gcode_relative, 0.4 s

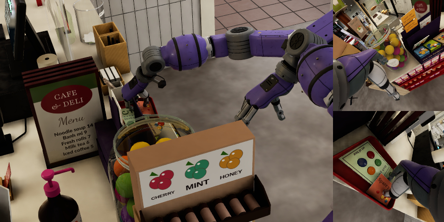R 584 -563 27, -23 -28 -93, 97 -12 -21, 15, tips 15 26 124, 15 69 126, 7 43 74, -10 40 66. L 415 14 308, 0 0 -100, -100 0 0, 96, tips 15 12 123, 21 -106 124, 4 -106 125, -13 -107 122. Camera 918 932 1123, -22 -77 -59, -94 33 -7

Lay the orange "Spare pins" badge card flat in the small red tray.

T1 G91 G1 X10.2 Y-1.2 Z7.2 A0.0 B0.0 C0.0 S15.3
